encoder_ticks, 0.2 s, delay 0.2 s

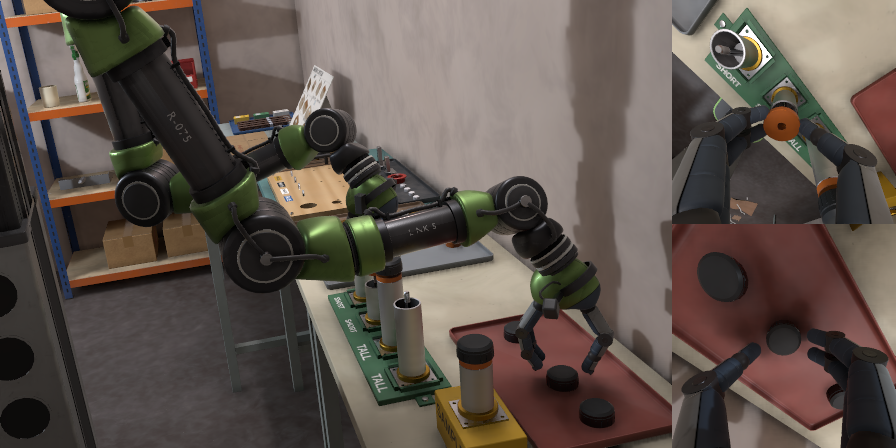R joints 5 16 79 -25 -65 -138, 609 -309 883, -2 2 -100, -73 68 3, 51, tips 0 -35 146, 12 33 146, -12 33 146. L joints -28 0 111 15 -76 157, 451 -4 959, -2 3 -100, 62 -79 -3, 31, tips 0 23 144, 12 -24 146, -12 -25 146. Torso joints 729. Base. Camera 68 -1099 1439, 27 91 -33, 94 -31 -10
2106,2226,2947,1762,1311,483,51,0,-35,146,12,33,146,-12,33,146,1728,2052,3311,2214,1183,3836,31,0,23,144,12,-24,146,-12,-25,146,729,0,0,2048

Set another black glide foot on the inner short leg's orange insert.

2105,2227,2910,1754,1344,501,51,0,-34,145,12,33,146,-12,33,146,1725,2042,3271,2212,1232,3825,16,0,1,136,12,-4,139,-12,-4,139,729,0,0,2048
